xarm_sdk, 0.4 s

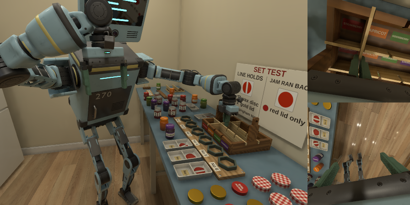R 488 -192 343, 0 0 -100, 0 -100 0, 110. L 601 436 51, 0 0 -100, 86 -50 0, 5. Base. Camera 964 -405 460, -72 61 -32, 65 76 -1
right.set_servo_cartesian([488.2, -192.5, 342.6, -179.9, -0.1, 0.0])
right.set_gripper_position(850)
left.set_servo_cartesian([600.9, 436.4, 50.9, -179.9, 0.3, 59.7])
left.set_gripper_position(38)
base.move(0.0, 0.0, 0.0)

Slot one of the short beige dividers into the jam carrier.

right.set_servo_cartesian([488.6, -192.3, 342.2, -179.9, -0.1, 0.0])
left.set_servo_cartesian([600.6, 435.5, 48.9, -179.8, 0.2, 59.7])
left.set_gripper_position(169)
base.move(-0.2, 0.1, 0.0)
